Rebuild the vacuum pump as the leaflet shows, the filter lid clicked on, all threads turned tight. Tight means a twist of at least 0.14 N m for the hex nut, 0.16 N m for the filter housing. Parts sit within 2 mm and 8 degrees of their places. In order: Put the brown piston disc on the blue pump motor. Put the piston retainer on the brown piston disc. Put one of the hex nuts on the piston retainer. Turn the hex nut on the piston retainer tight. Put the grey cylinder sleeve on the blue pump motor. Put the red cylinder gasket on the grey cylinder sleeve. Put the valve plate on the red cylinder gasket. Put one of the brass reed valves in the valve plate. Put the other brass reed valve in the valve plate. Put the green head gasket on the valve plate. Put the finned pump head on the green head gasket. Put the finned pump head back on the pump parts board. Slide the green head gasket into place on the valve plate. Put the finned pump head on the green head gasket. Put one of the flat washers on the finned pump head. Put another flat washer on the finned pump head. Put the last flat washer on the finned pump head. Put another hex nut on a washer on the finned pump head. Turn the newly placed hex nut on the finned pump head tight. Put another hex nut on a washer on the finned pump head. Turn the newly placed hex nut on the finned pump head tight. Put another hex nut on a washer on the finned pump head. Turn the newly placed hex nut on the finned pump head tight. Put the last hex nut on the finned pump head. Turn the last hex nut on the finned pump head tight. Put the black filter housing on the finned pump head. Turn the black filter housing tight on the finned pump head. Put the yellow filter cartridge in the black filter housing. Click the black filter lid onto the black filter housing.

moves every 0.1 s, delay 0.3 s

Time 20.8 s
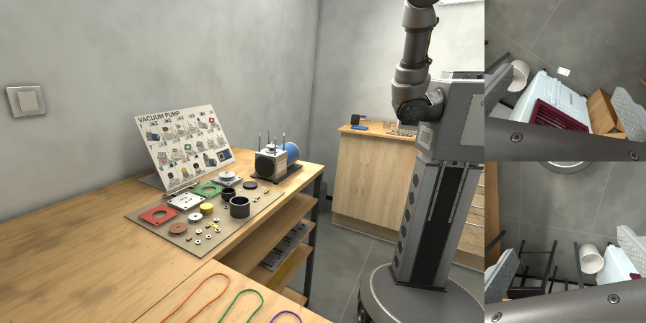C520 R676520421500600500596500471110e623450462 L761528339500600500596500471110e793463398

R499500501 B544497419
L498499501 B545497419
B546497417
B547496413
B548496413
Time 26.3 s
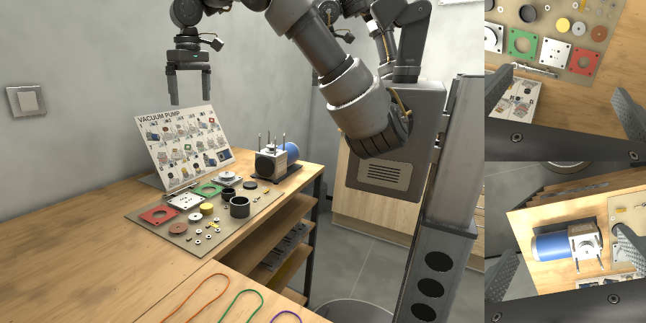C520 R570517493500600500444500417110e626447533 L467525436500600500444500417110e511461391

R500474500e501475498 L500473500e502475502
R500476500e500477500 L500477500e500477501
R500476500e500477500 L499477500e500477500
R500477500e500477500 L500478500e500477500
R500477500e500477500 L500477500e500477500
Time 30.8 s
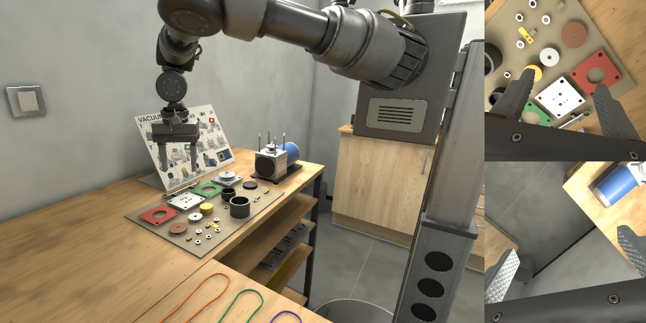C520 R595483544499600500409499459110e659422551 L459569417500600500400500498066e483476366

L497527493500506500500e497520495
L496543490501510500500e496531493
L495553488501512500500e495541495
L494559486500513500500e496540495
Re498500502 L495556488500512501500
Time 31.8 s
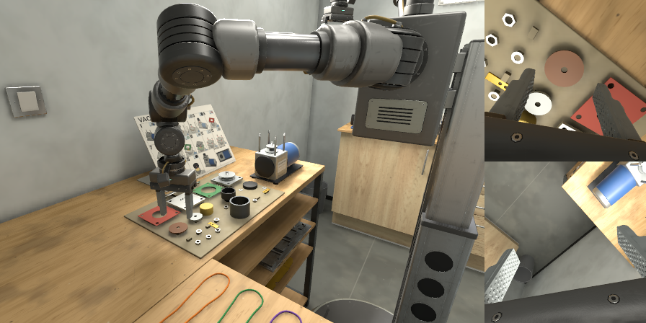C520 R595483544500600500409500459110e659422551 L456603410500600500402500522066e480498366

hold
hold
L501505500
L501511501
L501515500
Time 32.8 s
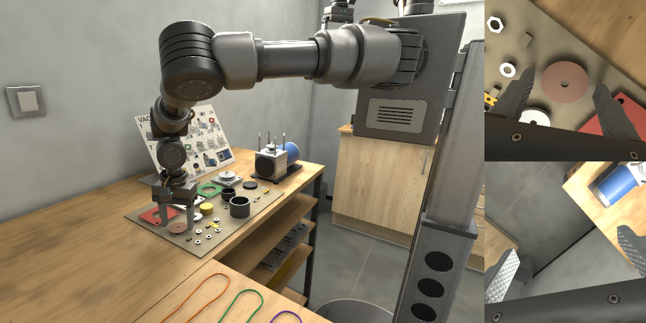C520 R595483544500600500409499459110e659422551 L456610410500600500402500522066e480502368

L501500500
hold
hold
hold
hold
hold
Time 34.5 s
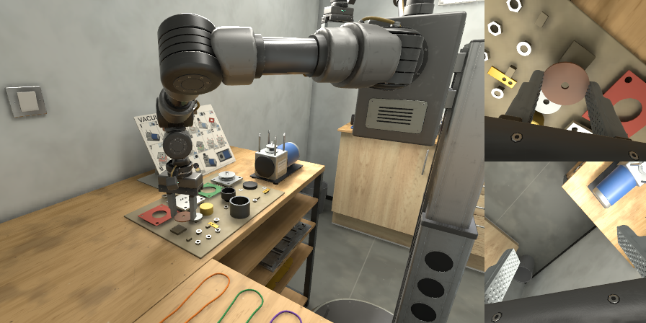C520 R595483544500600500409500459110e659422551 L463601419500600501403500523048e479498370

L538472551500503500500e498482546
L538472551e500482548
L539472552500503499500
L539472552
L538472552500503500500
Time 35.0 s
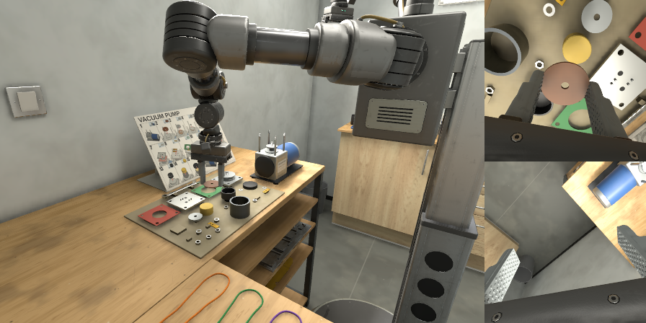C520 R595483544500600500409500459110e659422551 L481587444499600500404499527048e478489390

L538473551
L538473551500502500500e517477553
L538472552500502499500e524468555
L538472552500503499500e528469553
L539473552500503500500e530477551
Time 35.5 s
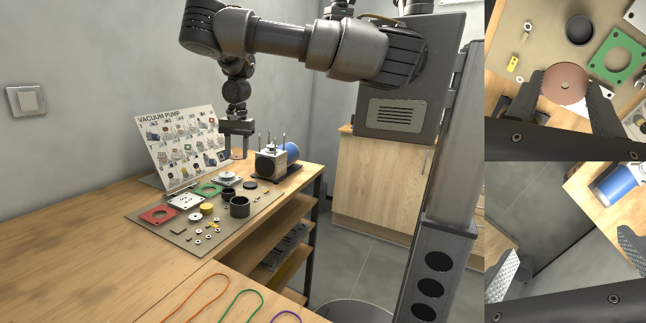C520 R595483544500600500409500459110e659422551 L500573470499600500405499531048e483481416

L539476553500503500500e532485550
L540483554501502500500e535492551
L539492554501502500500e538498551
L536505549501502500500
L531516542500502500500
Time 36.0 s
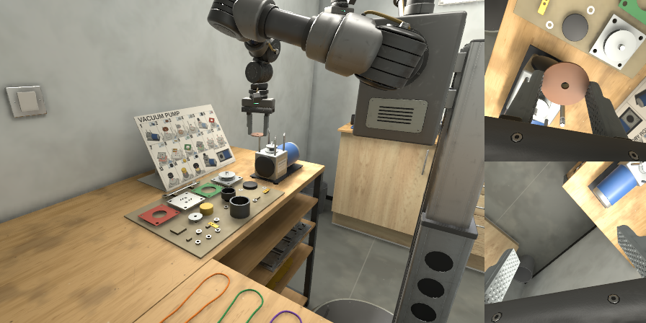C520 R595483544500600500409500459110e659422552 L519561495499600500406500535048e498470442

L519524525
L507526510
L499522501
L498518498
L499510499
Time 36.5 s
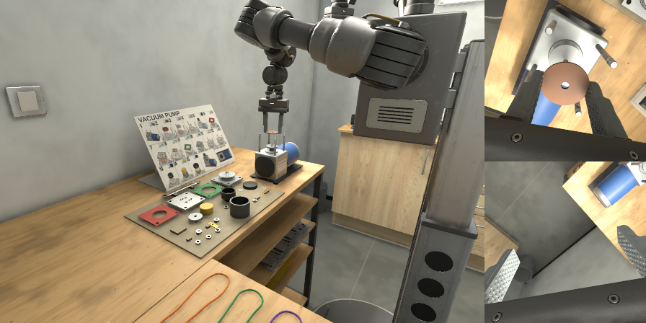C520 R596483544499600500409499459110e659422552 L532569512499600500407500537048e511477459

hold
hold
L501500500
L500500499
L500500498
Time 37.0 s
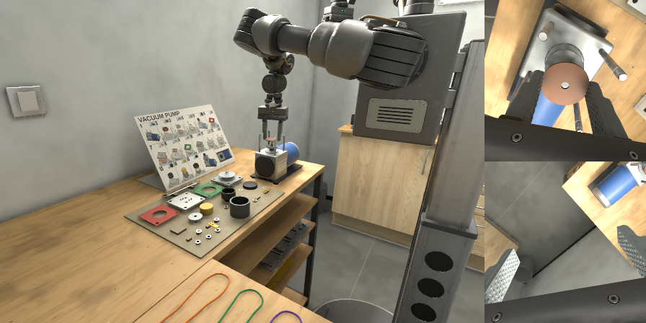C520 R595483544499600500409499459110e659422552 L531573512499600500407499537048e510480459

L499501496
L500501494
L500502495
L500503497
L500505499
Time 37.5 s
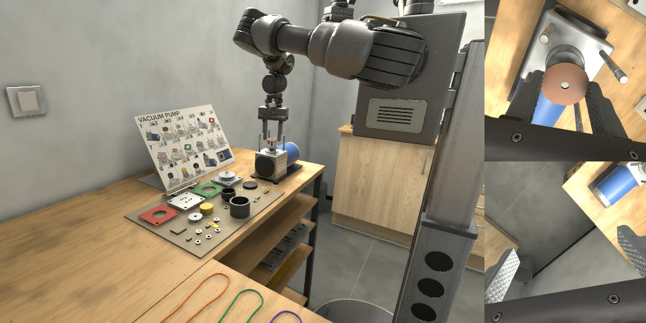C520 R595483544499600500409499459110e659422552 L531574511499600500407499537048e509481459

L500506500
L500506500
L501506500
L500505500
L500505500
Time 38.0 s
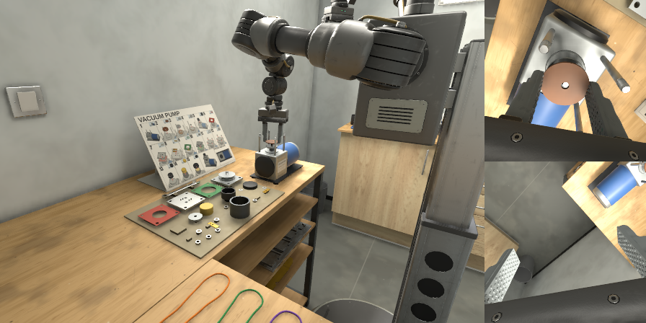C520 R595483544499600500409499459110e659422552 L531576510499600500407499537048e509482459

L500505500
L500505500
L500504500
hold
hold
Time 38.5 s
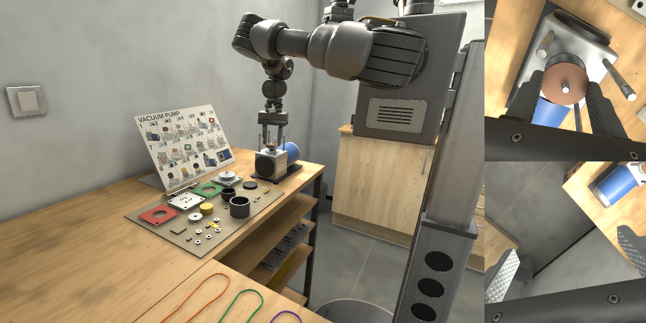C520 R595483544499600500409499459110e659422552 L531579510499600500407499537048e509484459

hold
L501500499500500500509
hold
hold
L500500500
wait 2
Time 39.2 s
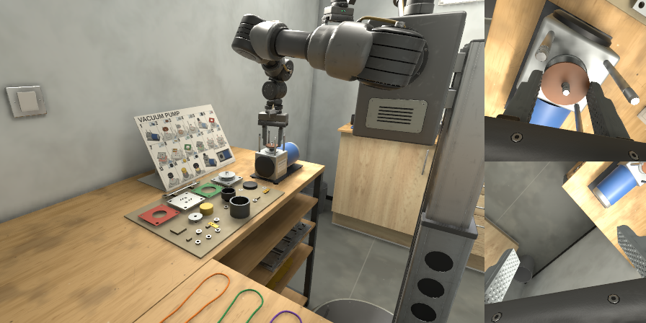C520 R595483544499600500409499459110e659422552 L531579510499600500407499537057e509485459

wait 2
L500491500
L500480500e501484497
L500466500e502472494
L498459496
L486461481500502500500
L472471463500503500500
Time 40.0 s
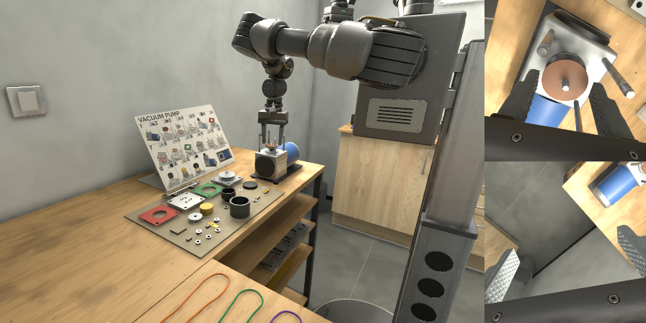C520 R595483544500600500409499459110e659422552 L531575510499600500407499537057e509479458

L461489448500504500500
L456506443500504499500e461499446
L457520443500504499500e464508447
L459526445500504500500e468513448
L460529446499504500500e471517448
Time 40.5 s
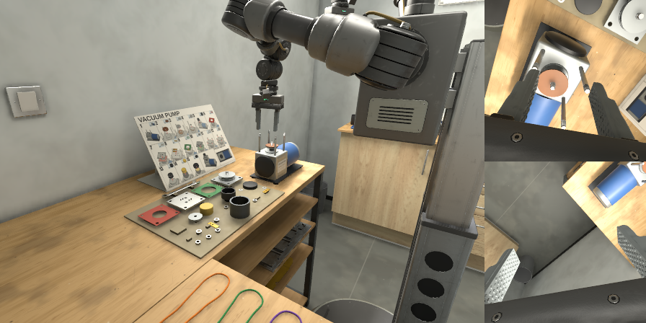C520 R595483544499600500409499459110e659422552 L518562493499600501409499542057e496471439

L460529446499504500500e475518448
L459529446500504500500e479518447
L459530446500504500500
L459529445500504500500
L459529446500504500500
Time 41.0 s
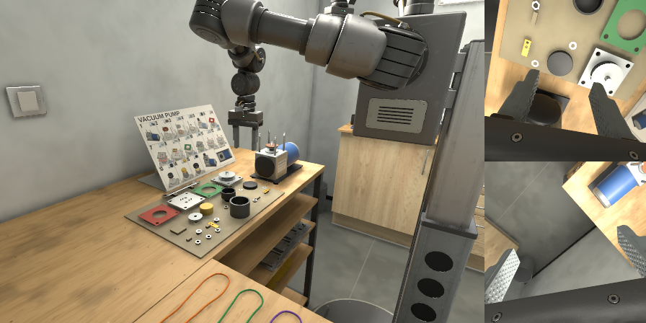C520 R595483544499600500409499459110e659422552 L500574469500600501412500547057e483478413

L459529446500504501500e494517449
L460529447500504501500e497517452
L460529447499504500500e499524452
L463529451499504500500e501530456
L472530462e502531469
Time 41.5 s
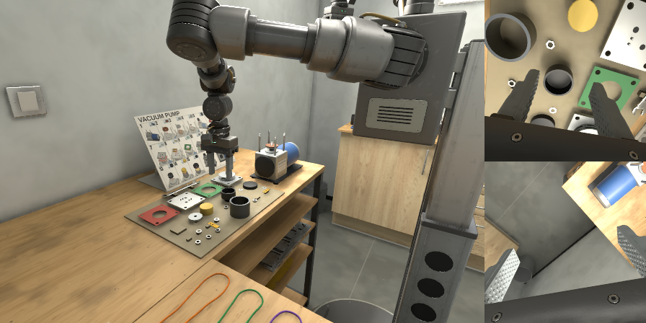C520 R595483544499600500409499459110e659422552 L480589442500600501415500553057e478488388

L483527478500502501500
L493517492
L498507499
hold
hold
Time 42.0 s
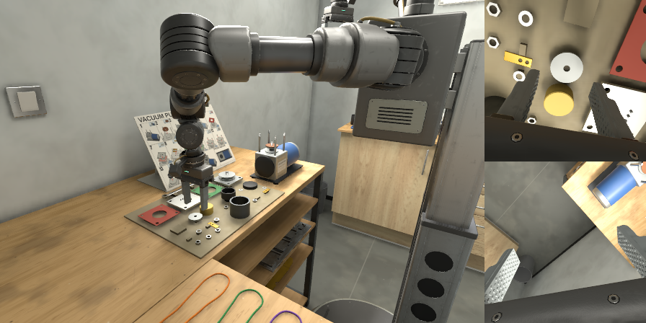C520 R595483543500600500409500459110e659422551 L466603424500600500418500558057e478500375

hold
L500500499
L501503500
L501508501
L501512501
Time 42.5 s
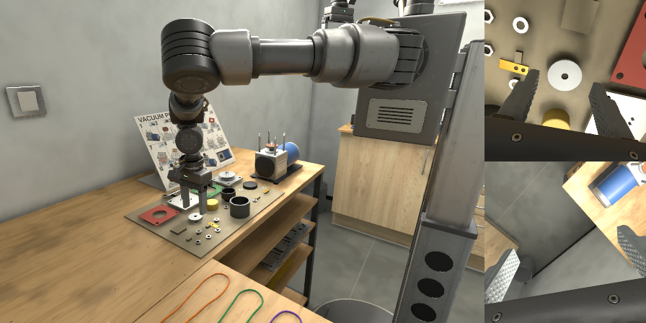C520 R595483544499600500409499459110e659422551 L466604424500600500418500558057e478500375

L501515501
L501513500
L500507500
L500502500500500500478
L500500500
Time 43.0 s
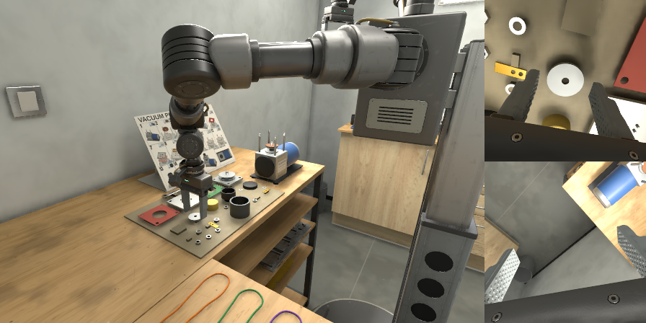C520 R595483544499600500409499459110e659422551 L466609424500600500418500558057e478503376

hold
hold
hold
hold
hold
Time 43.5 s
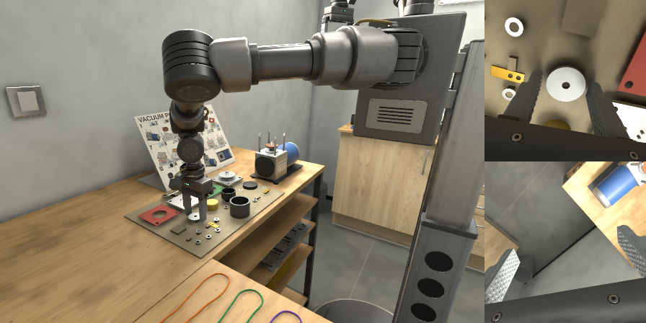C520 R595483544499600500409499459110e659422551 L466610424500600500418500558041e478504376

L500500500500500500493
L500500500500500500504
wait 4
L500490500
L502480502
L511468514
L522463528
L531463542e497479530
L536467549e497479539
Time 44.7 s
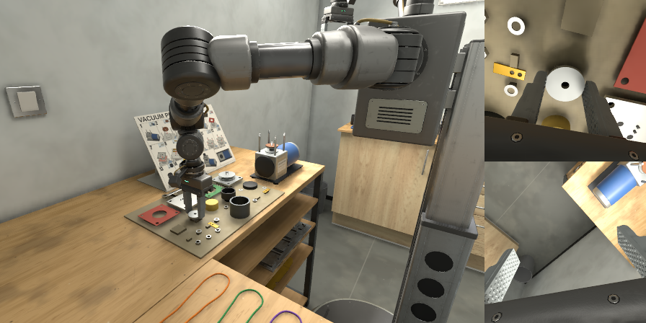C520 R595483544500600500409500459110e659422551 L466605425500600500418500558041e478500376

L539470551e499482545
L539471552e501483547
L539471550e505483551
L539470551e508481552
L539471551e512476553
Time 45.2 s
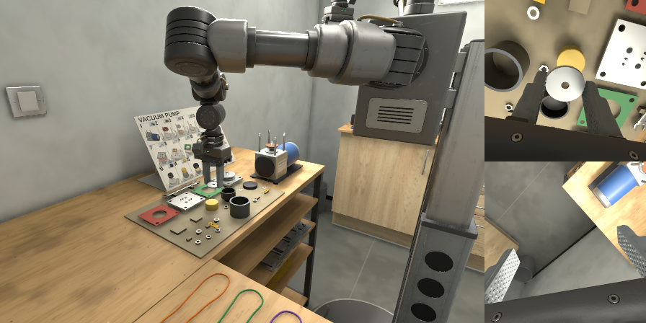C520 R595483544500600500409500459110e659422551 L483588446500600500418500558041e478491394

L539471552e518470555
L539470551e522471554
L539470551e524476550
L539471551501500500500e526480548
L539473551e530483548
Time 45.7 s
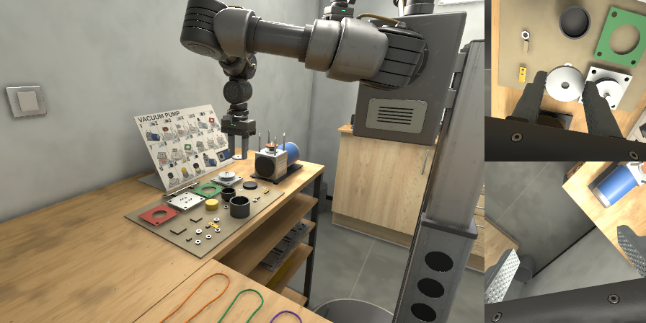C520 R595483544500600500409500459110e659422551 L501574471500600500418500558041e485479421

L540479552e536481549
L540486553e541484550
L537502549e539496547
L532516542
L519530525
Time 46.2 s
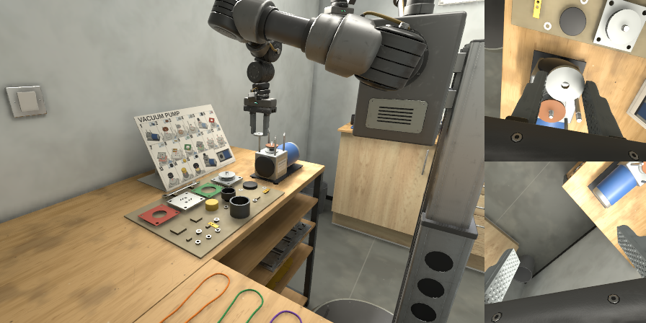C520 R595483544500600500409500459110e659422551 L521561496500600500418499558041e501469446

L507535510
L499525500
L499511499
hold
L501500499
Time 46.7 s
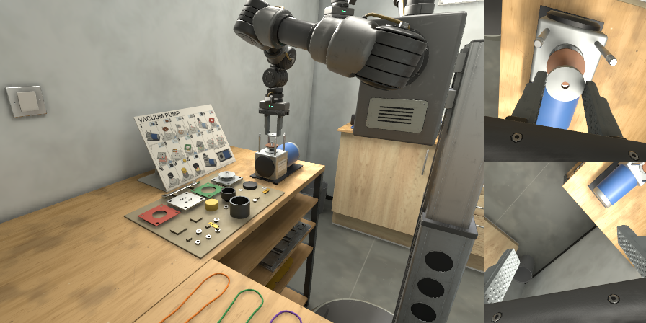C520 R595483544499600500409499459110e659422551 L532572511500600500418500558041e510478458

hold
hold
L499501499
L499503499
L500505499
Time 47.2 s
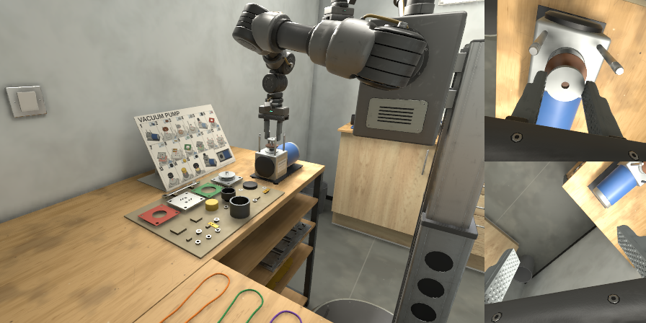C520 R595483544499600500409499459110e659422552 L532573510500600501418499558041e509478458

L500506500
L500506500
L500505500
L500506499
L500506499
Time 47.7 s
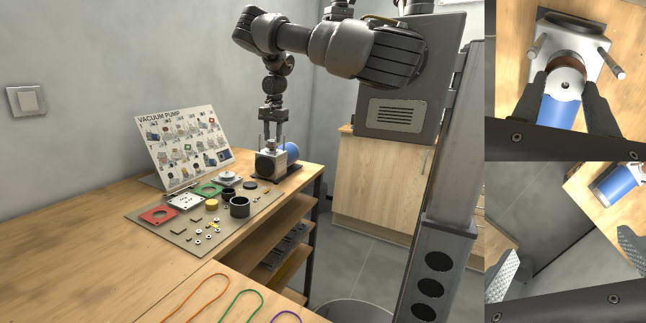C520 R595483544499600500409499459110e659422552 L531575510500600501418499558041e509480458

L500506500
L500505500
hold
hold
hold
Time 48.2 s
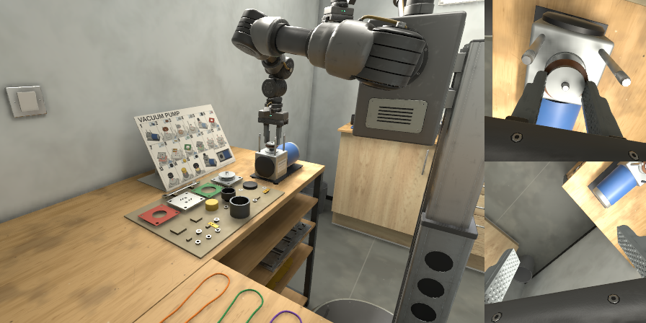C520 R595483544499600500409499459110e659422552 L531578510500600501418499558041e509482459

L500500499500500500510
L500500499500500500507
hold
hold
hold
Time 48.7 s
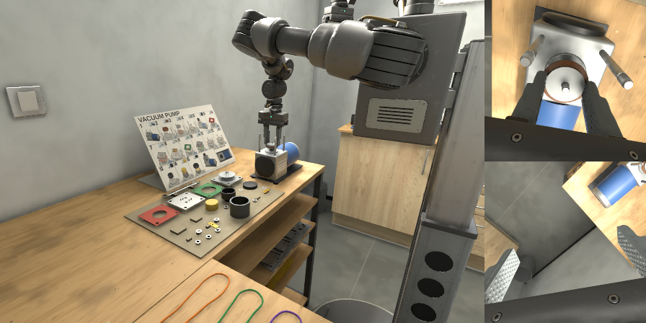C520 R595483544499600500409499459110e659422552 L531578510500600501418499558048e509482459

hold
L501491500
L500481500
L500469500
L498462497500499500479e501471491
L491464480500497500500
L482471461500494500500
L475488445500492499500
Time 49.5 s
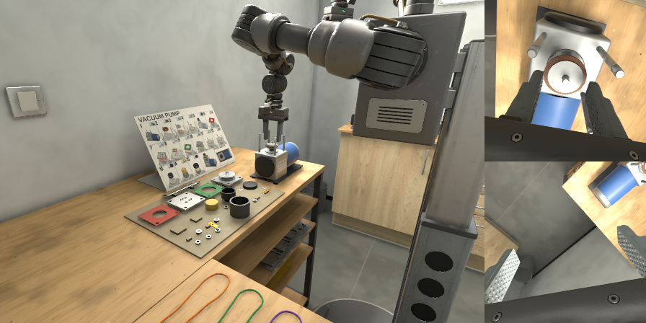C520 R595483544500600500409499459110e659422552 L531570510500600501418499558048e509475457

L471503440500492499500e463499449
L471517439499492499500e465508450
L473523441499492500500e469512452
L475526443499492500500
L474527443500492500500
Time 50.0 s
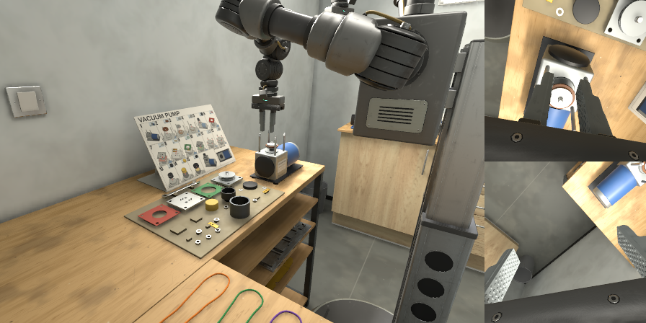C520 R595483544499600500409499459110e659422551 L521562489500600501413499549027e494470435

L474527443500492500500
L473527442500491500500
L473527441499491500500e485518443
L473527442499492500500e489518441
L474526443499492500500e493519440
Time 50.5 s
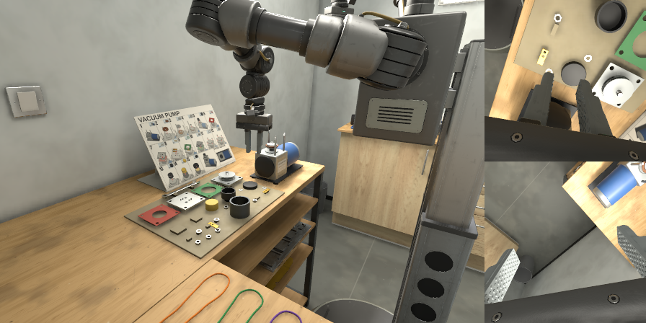C520 R595483544499600500409499459110e659422552 L508575461500600501407500536027e481480409

L474527443500492500500e498520439
L474527443500492500500
L474527443500491500500
L474527445500492500500e510526440
L477528448499492500500e512527447
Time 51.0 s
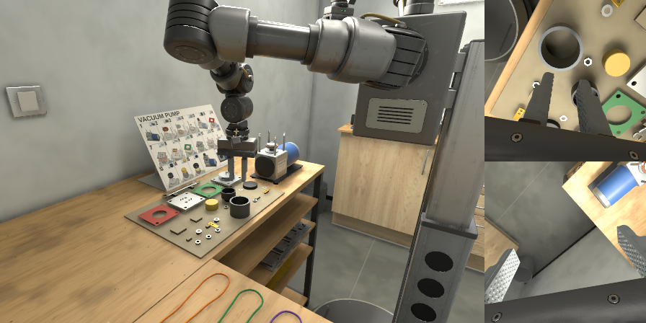C520 R595483544499600500409499459110e659423551 L494590430500600501402500521027e478490379

L483528462
L490526478500497501500
L495516492
hold
L500500501
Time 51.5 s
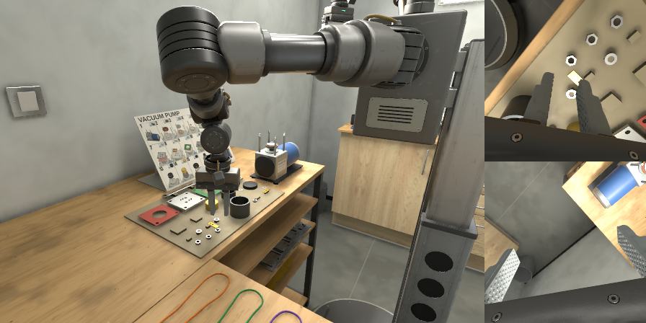C520 R595483544500600500409500459110e659422552 L484602409501600500401501511027e483501358

hold
hold
hold
hold
L500500501
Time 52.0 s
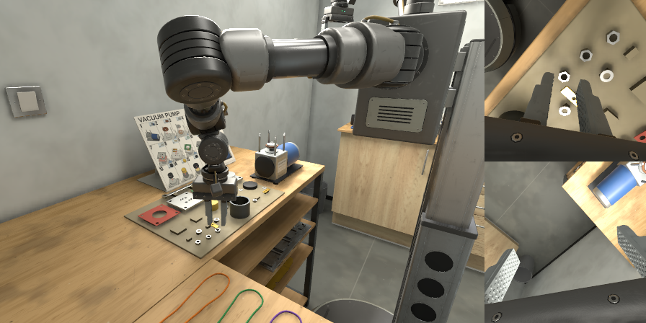C520 R595483544499600500409499459110e659422552 L484605408500600500401500510027e483502357

hold
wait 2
L501505501
L501510502
L501515502
L500515501
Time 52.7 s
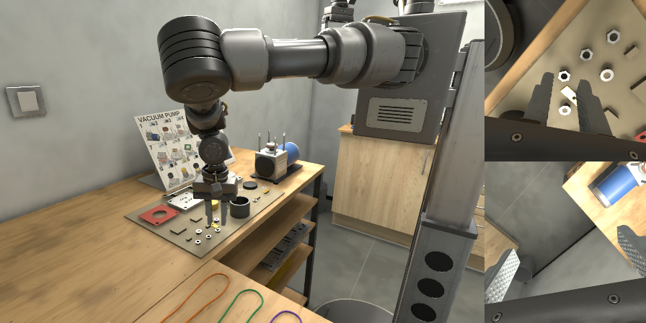C520 R595483544499600500409499459110e659422552 L484606409500600501401500510027e483502358

L500511500
L500505499500500500482
hold
hold
hold
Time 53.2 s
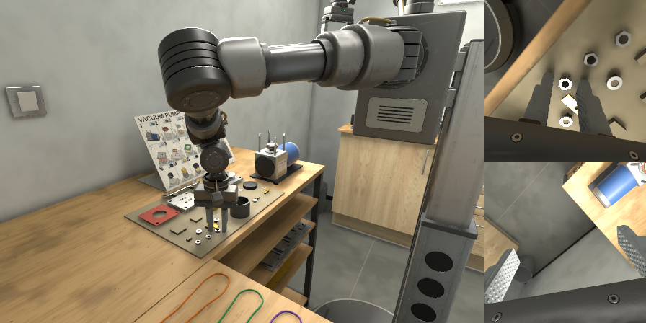C520 R595483544500600500409499459110e659422552 L484611409500600500401500511027e482505359

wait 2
L500497500500500500496
L501492501
L504480508500499500500
L508468517500497500500e495481512
L515461532500495500500
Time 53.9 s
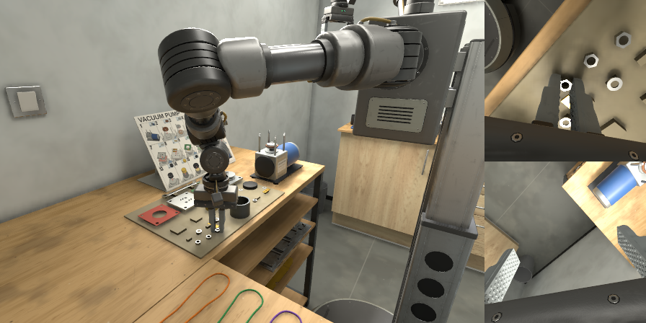C520 R595483544500600500409499459110e659422552 L484611409500600500401500511012e483505359

L520460543499493500500
L524462551499492500500
L525467555500493499500
L526470556500493499500e495478560
L526472557500492499500e500478565
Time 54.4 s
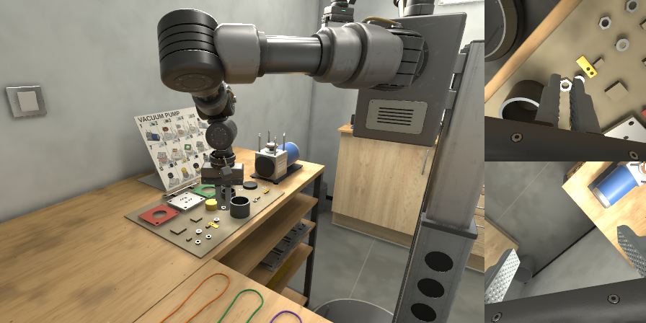C520 R595483544499600500409500459110e659422551 L491593425499600500400499501012e479495373

L527473557500492500500e504478564
L527473557500492500500e508481561
L527473557501493500500e513480559
L526473557501493500500e519471558
L526473557500492500500e524469557
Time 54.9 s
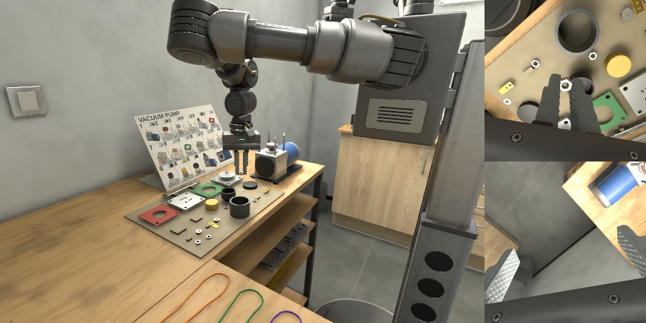C520 R595483544500600500409500459110e659422551 L503580450500600500400500490012e479485404

L526473557500492500500e527474554
L527474557500492500500e528482551
L527475558501493500500e530487549
L527480559501493500500e533491549
L527489559501492500500e536497549
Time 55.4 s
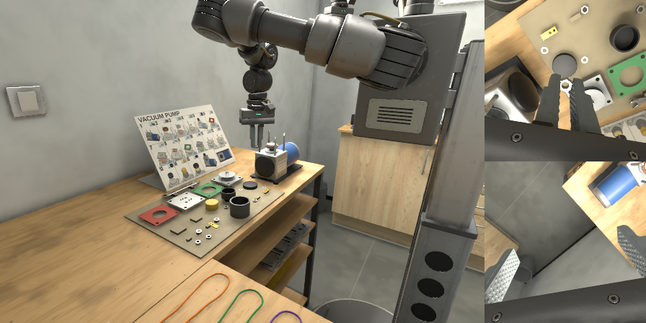C520 R595483544500600500409500459110e659422551 L516567478500600500403500477012e491472431

L525503554500493500500
L521517545500494500500
L512530527
L504535510
L499526500
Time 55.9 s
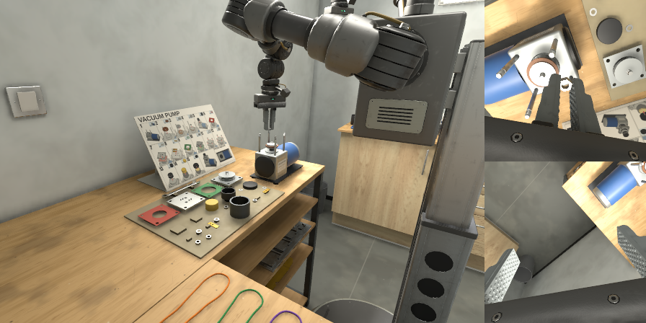C520 R595483544499600500409499459110e659422551 L529562506500600499406500465012e508473454

hold
hold
hold
L501500500
hold
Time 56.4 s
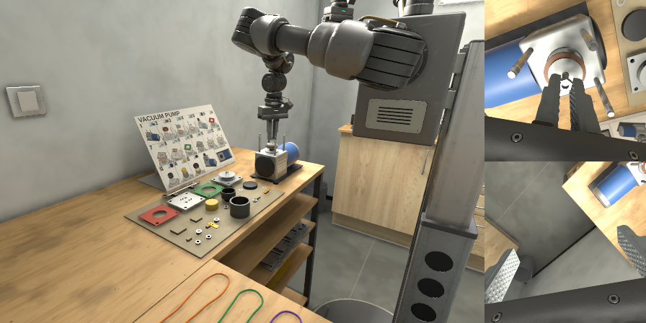C520 R595483544500600500409500459110e659422551 L531573510500600500407500463012e509480458

hold
L499501498
hold
hold
hold
